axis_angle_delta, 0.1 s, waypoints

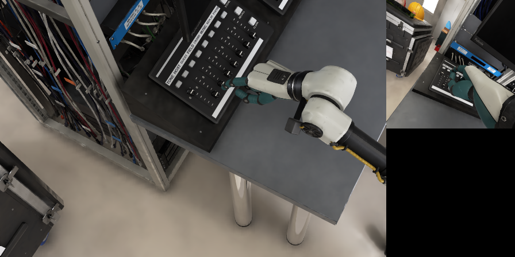R 632 -344 906, 32 9 -94, 95 -8 31, 0, tips 33 78 94, 29 110 121, 5 41 64, -10 38 59, -22 37 55. Camera 358 150 2033, 28 -30 -91, -86 -50 -10

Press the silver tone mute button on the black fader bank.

position: 9.0 0.7 -4.4; rotation: -0.65 -0.09 -0.76 1.3; thumb: 0.0 0.1 0.1; index: 0.0 0.0 0.0; middle: 0.0 0.0 0.1; ring: 0.0 0.0 0.0; little: 0.0 0.0 0.0
